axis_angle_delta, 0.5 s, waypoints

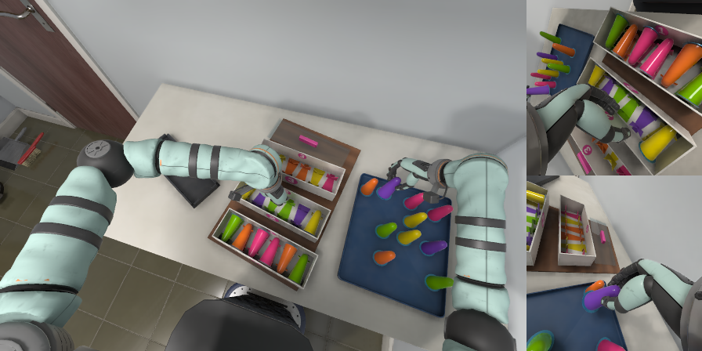R 585 -263 141, -17 8 -98, 80 60 -9, 17, tips 13 25 104, 17 55 105, 3 55 105. L 461 63 118, 26 43 -86, 17 86 48, 35, tips 12 -14 104, 18 -62 105, 3 -62 105. Base. Camera 237 -29 760, 39 17 -91, 31 -95 -5

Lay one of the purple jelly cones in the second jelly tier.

right position: -6.5 13.2 4.5; rotation: 0.44 0.90 0.00 31.9; gripper: 0.3; thumb: 0.0 1.1 -0.3; index: 0.0 -0.6 -0.2; middle: 0.0 -0.3 -0.1
left position: -6.5 -13.7 2.3; rotation: -0.73 -0.62 -0.30 34.8; gripper: 3.5; thumb: 0.0 0.1 0.0; index: 0.0 0.0 0.0; middle: 0.0 0.0 0.0
base: 0.0 0.0 0.0
